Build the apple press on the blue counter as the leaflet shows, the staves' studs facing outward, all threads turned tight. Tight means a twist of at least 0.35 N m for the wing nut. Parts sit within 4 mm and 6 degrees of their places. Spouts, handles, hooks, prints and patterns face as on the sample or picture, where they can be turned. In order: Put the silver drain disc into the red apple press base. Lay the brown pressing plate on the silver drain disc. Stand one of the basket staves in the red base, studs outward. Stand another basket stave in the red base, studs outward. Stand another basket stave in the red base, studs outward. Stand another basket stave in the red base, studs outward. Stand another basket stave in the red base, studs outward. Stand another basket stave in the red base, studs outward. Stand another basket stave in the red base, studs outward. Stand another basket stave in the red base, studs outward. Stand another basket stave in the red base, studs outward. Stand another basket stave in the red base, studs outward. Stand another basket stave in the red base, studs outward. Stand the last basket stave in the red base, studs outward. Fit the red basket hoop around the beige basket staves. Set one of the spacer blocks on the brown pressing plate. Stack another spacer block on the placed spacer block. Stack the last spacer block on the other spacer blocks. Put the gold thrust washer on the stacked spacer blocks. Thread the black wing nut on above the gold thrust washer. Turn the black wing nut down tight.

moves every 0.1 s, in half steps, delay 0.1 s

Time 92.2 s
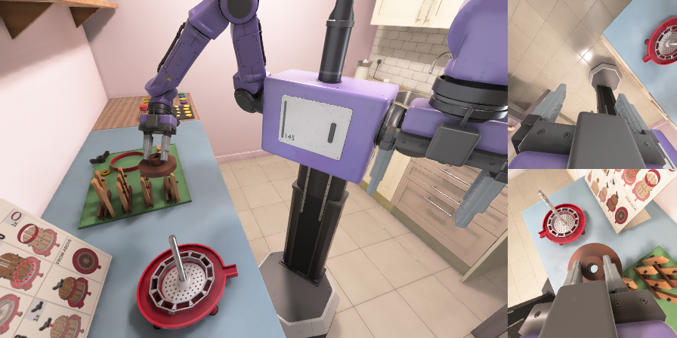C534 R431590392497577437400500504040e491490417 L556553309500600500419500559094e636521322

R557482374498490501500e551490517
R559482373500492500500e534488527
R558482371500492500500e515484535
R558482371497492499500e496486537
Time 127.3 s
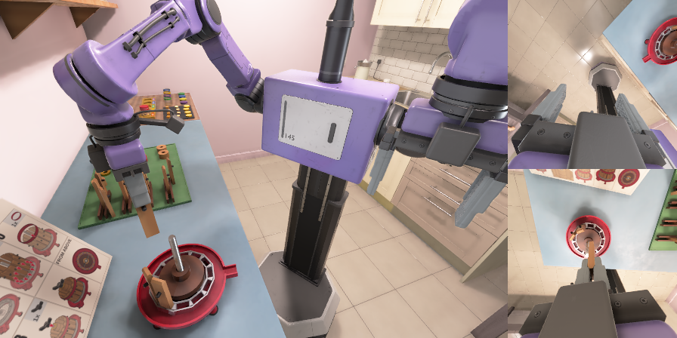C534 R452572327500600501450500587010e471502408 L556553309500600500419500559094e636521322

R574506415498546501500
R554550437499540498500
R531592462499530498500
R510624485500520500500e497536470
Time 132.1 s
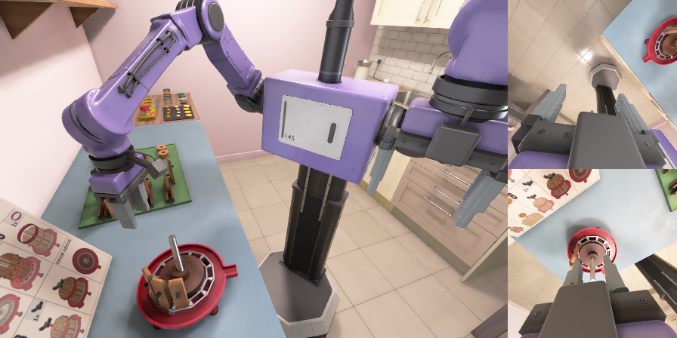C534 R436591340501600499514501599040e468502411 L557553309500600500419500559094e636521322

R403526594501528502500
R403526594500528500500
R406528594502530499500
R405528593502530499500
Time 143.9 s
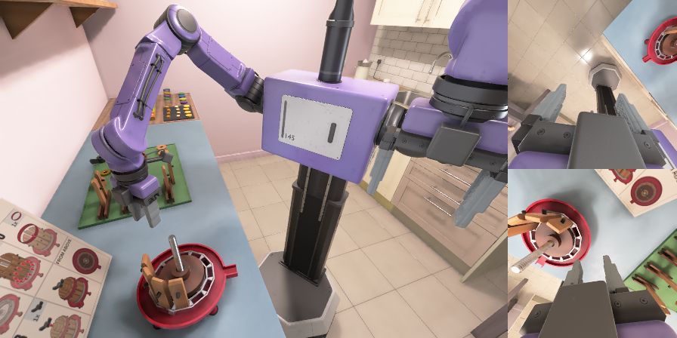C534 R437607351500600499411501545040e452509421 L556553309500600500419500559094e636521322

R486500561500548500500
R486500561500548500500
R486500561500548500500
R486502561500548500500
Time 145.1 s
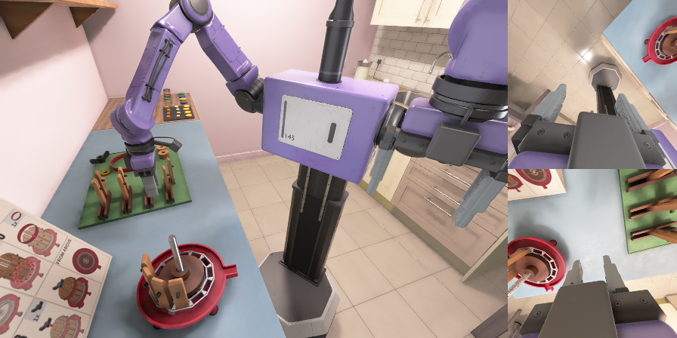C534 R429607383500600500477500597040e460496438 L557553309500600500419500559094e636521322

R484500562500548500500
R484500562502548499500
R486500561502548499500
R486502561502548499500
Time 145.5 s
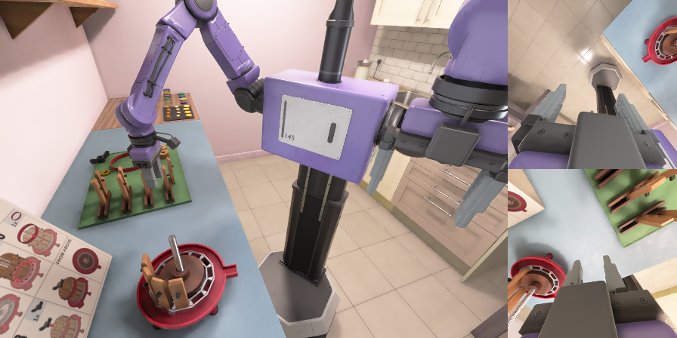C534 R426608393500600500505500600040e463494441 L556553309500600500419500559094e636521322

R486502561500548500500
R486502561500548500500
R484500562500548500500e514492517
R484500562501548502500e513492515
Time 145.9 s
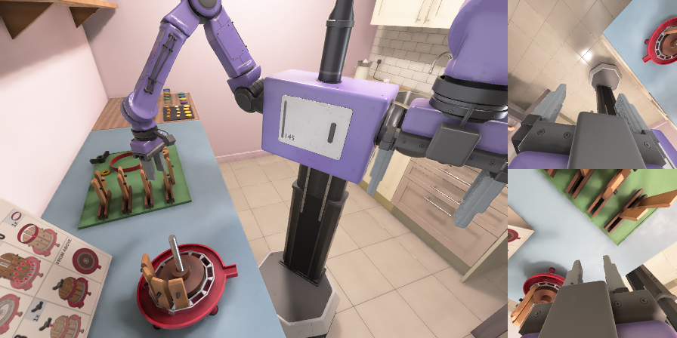C534 R424608403500600499532501595040e466492444 L556553309500600500419500559094e636521322

R484500562501548502500e513494515
R486502561502548499500
R486502561502548499500
R486502561500548500500e514494497
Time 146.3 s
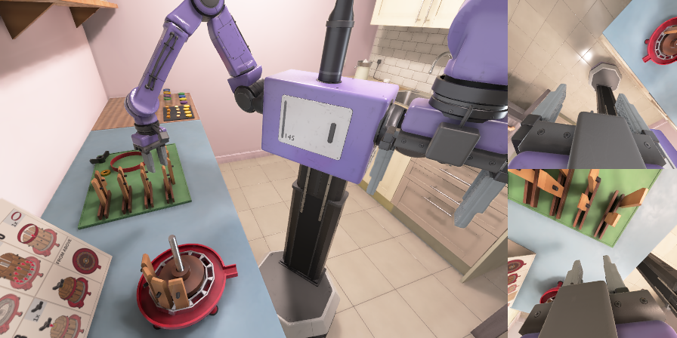C534 R422608413500600500557500582040e467491446 L557553309500600500419500559094e636521322

R486502561500548500500e517492486
R486502561500548500500e515494478
R486506561502548499500e510496474
R485512559503548501500e501500469
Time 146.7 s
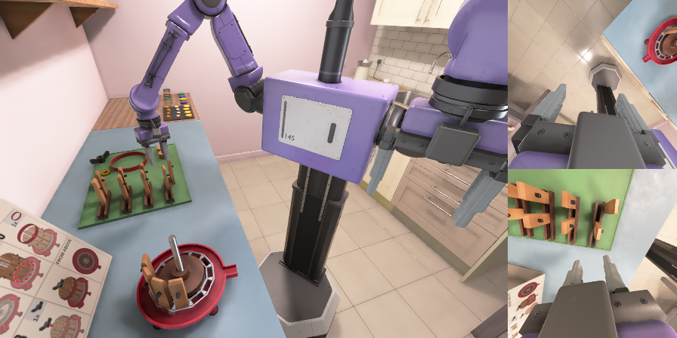C534 R420608422500600499575500566040e470490445 L556553309500600500419500559094e636521322

R485520554501548502500e494506469
R489524541501540502500e487508473
R492526527500532500500
R498518513
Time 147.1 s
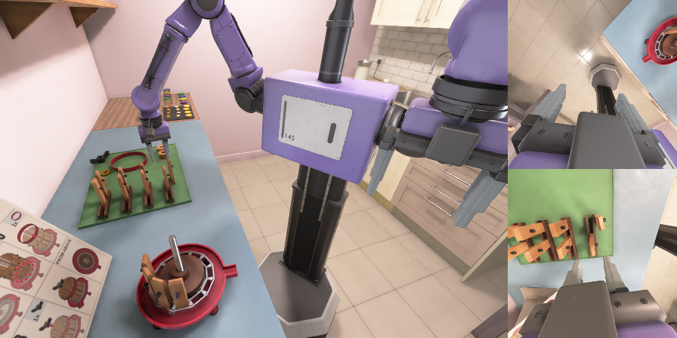C534 R417612431500600500591500542040e468491440 L556553309500600500419500559094e636521322

R498510505500510500500
hold
hold
hold
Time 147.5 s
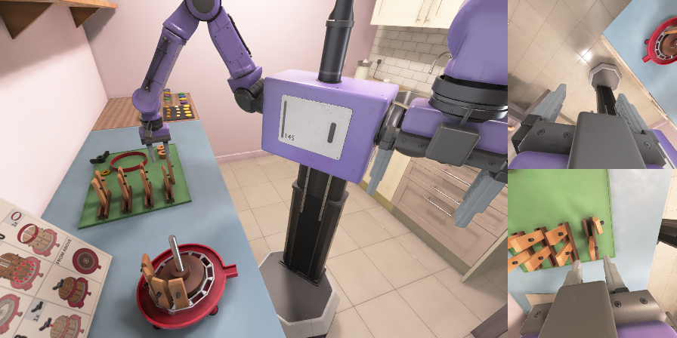C534 R417613432500600500592500538040e467491439 L556553309500600500419500559094e636521322

R500524500
R500546500500498500500
R500568500
R500570500
R500560500
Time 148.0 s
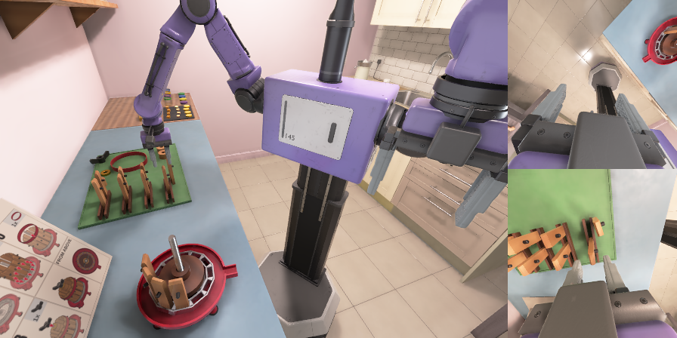C534 R417621432500600500592500539040e460496438 L557553309500600500419500559094e636521322

R501544502500500500487
R500524500
R502512499
hold
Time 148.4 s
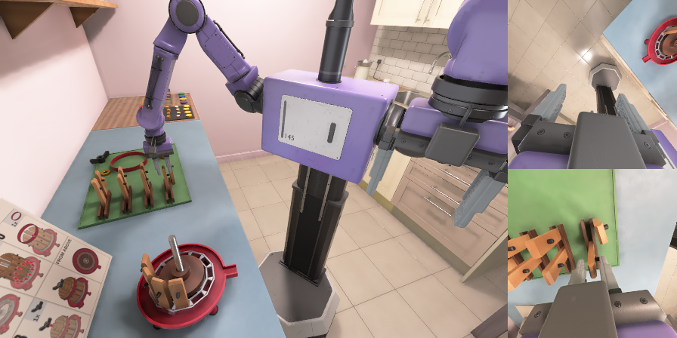C534 R417628432500600500592500539027e456499437 L556553309500600500419500559094e636521322

R500502500
hold
R500500500500500500473
hold
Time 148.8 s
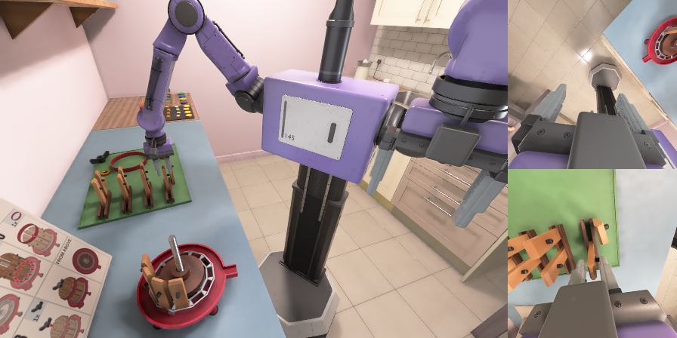C534 R417628432500600500592500539027e456499437 L556553309500600500419500559094e636521322

hold
R500500500
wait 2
R500472500
R503446498500498500500
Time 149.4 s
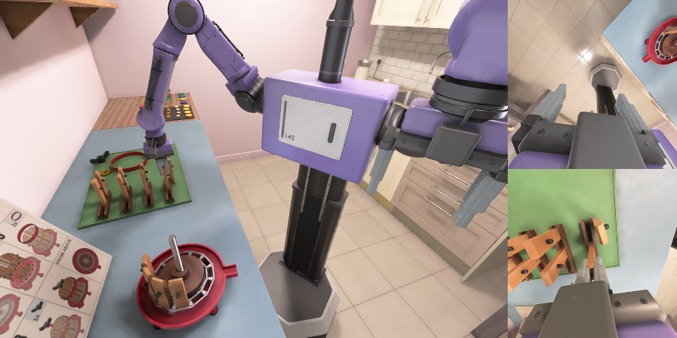C534 R417628432500600500592500539010e456499437 L556553309500600500419500559094e636521322

R506428485500484500500
R510434474500470500500
R514450455500458500500
R514468444500452500500
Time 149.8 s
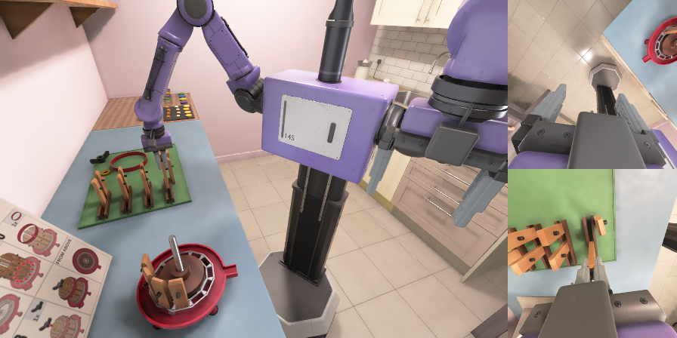C534 R418619430500600500589500545010e463494438 L556553309500600500419500559094e636521322

R515480434500450500500
R516488431500450500500
R518490430500450500500
R518492430500452500500
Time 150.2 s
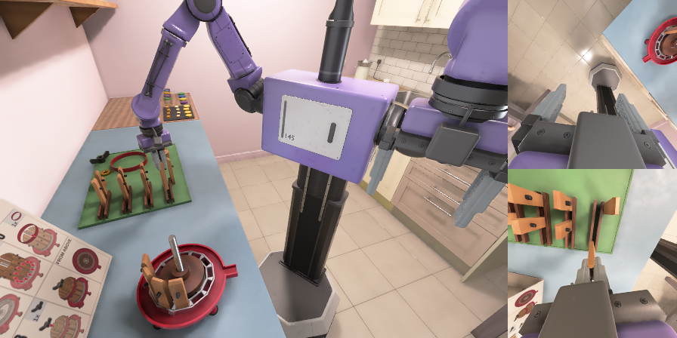C534 R421614419500600500571500570010e468492435 L556553309500600500419500559094e636521322

R519492432500452500500e500502496
R519492432499452498500e498502497
R519492432499450498500
R518492430499450498500
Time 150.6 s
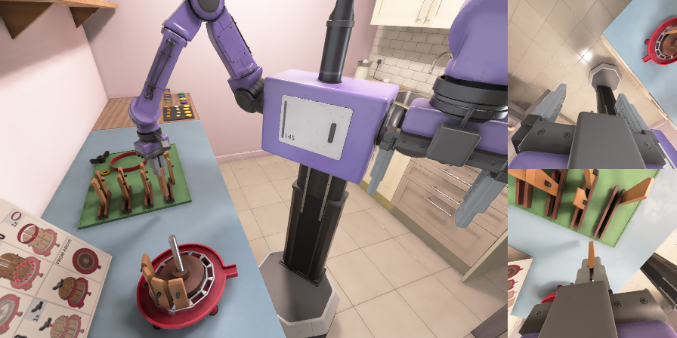C534 R424613407500600501549499587010e468492434 L557553309500600500419500559094e636521322

R518492430500450500500
R518492430498452501500
R518492430498452501500
R519492432499452498500
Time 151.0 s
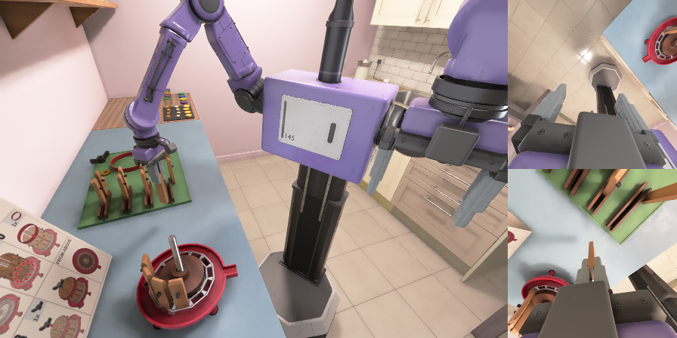C534 R426612397500600501525499597010e468493432 L556553309500600500419500559094e636521322

R518492430499450498500
R518492430500450500500
R518492430498450501500
R519490432500452500500
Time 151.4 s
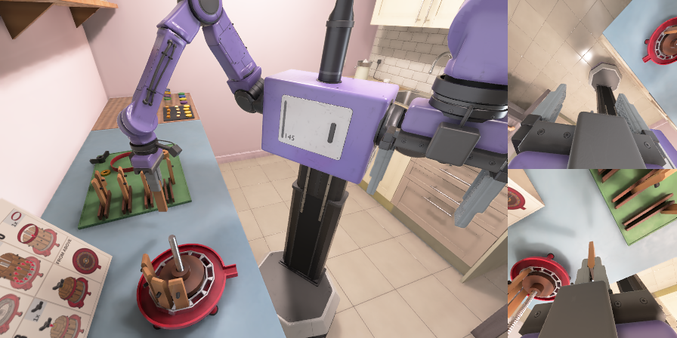C534 R430611384500600500493500600010e466495428 L556553309500600500419500559094e636521322

R519490432500452500500
R518492430500452500500
R518492430500450500500e483518482
R518492430499450498500
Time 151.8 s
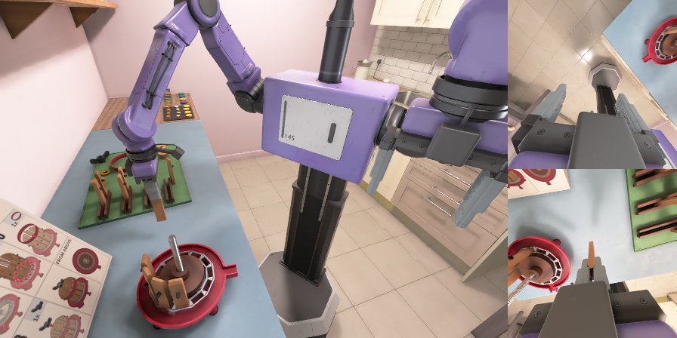C534 R433609373500600501466499594010e465497424 L557553309500600500419500559094e636521322

R519492432499450498500
R519492432497452499500
R519492432498452501500
R518492430498452501500
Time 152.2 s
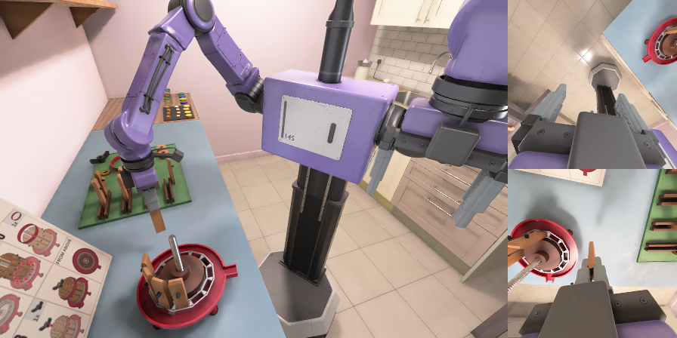C534 R436608362500600500443500582010e462500421 L556553309500600500419500559094e636521322

R518492430500452500500
R518494430500450500500
R519494432500450500500
R519496432500450500500
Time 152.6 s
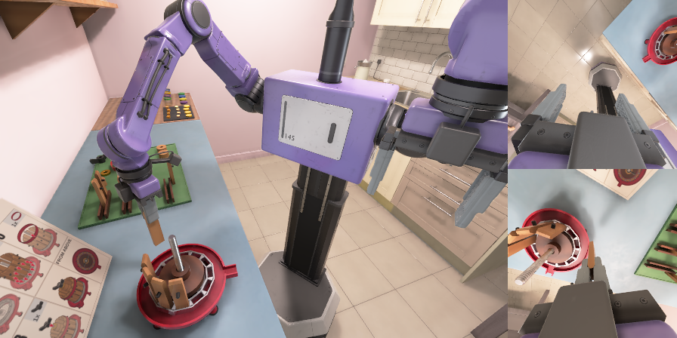C534 R439607349500600500420500561010e461505414 L557553309500600500419500559094e636521322

R519504432500452500500
R517516437499454498500
R513530454497462499500
R508536473497472499500
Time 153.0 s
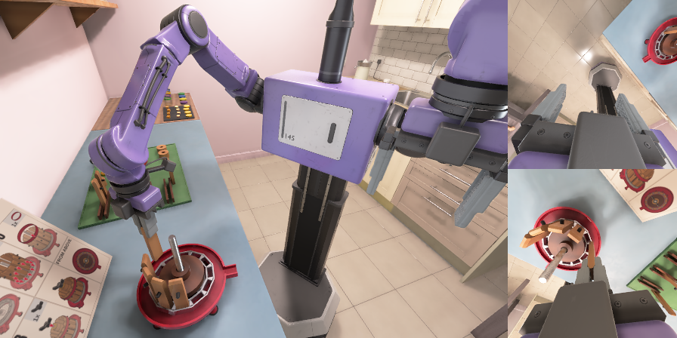C534 R442607340500600501408500539010e460509409 L557553309500600500419500559094e636521322

R501528490
hold
R500504500
hold
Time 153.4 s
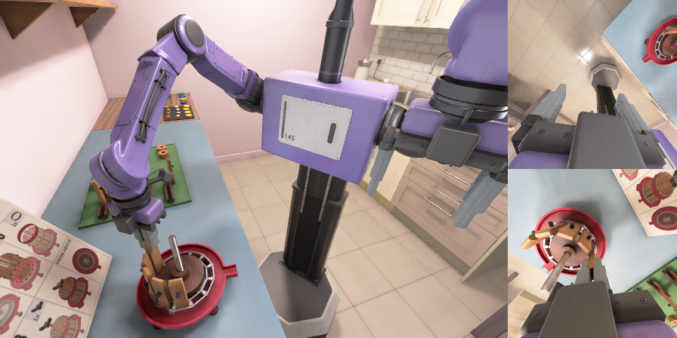C534 R442612336500600500404500528010e459513406 L556553309500600500419500559094e636521322

hold
hold
R498506501
R498510501501500502500
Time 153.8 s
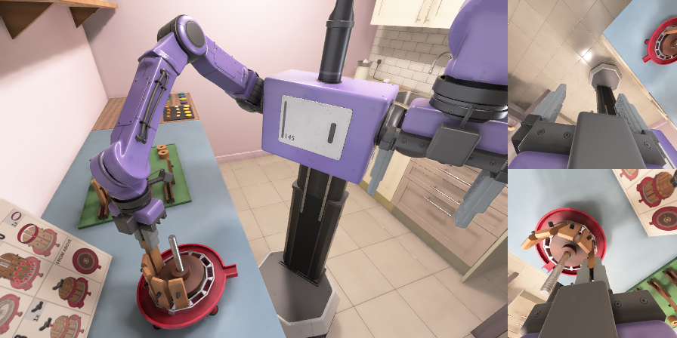C534 R443612336500600500404500528010e459513406 L556553309500600500419500559094e636521322

R498518501
R500520500
R500526500
R500528500
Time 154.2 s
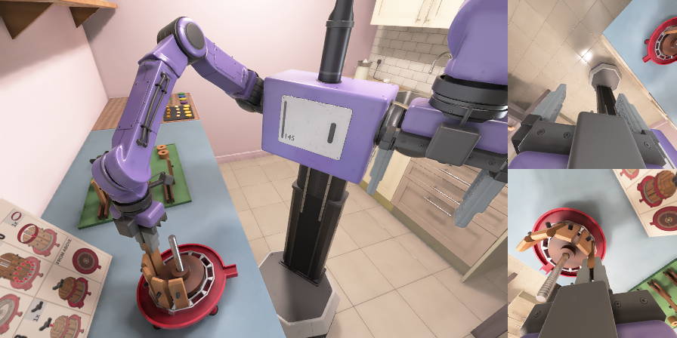C534 R442615336500600500404500528010e459515405 L557553309500600500419500559094e636521322

R500526500
R500520500
hold
hold
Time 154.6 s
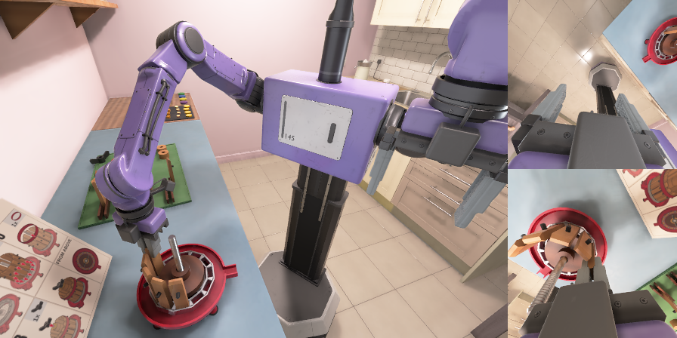C534 R442619336500600500404500528010e458517403 L556553309500600500419500559094e636521322

hold
hold
R498500501500500500515
hold
hold
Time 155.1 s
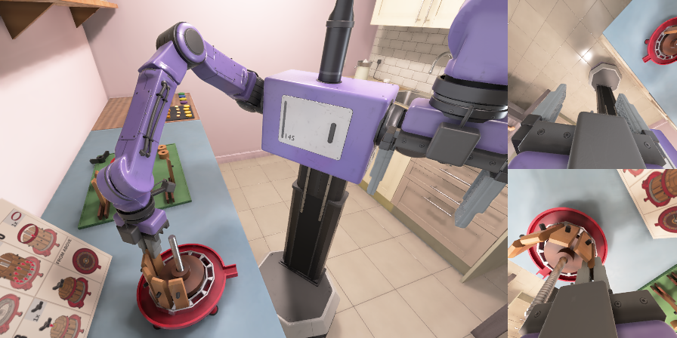C534 R442619336500600500404499528019e458517403 L557553309500600500419500559094e636521322

hold
hold
hold
hold
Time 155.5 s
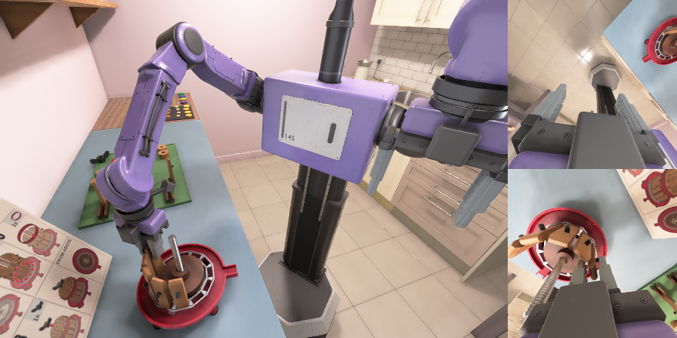C534 R442619336500600500404499528025e458517403 L556553309500600500419500559094e636521322

R502474499
R499448503500498500500e498478522
R489426525500492500500
R475426553500486500515
